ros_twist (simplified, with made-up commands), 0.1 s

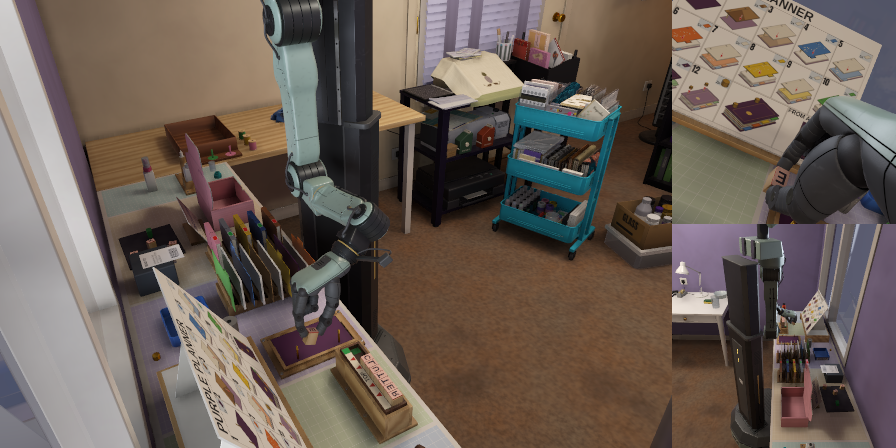R 478 214 140, 36 1 -93, 72 -64 27, 8, tips 19 38 148, 21 76 150, 8 54 76, -14 51 67. Base. Camera 1169 617 888, -77 -37 -52, -42 91 -4

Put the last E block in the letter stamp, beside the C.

twist: {linear: {x: -0.055, y: 0.234, z: -0.006}, angular: {x: 0.34, y: 0.76, z: 0.02}}
gripper: {position: 0.000}
thumb: {thumb_x: 0.000, thumb_y: 0.000, thumb_z: 0.000}
index: {index_x: 0.000, index_y: 0.000, index_z: 0.000}
middle: {middle_x: 0.000, middle_y: 0.000, middle_z: 0.000}
ring: {ring_x: 0.000, ring_y: 0.000, ring_z: 0.000}
cmd_vel: {linear: {x: 0.000, y: 0.000}, angular: {z: 0.00}}
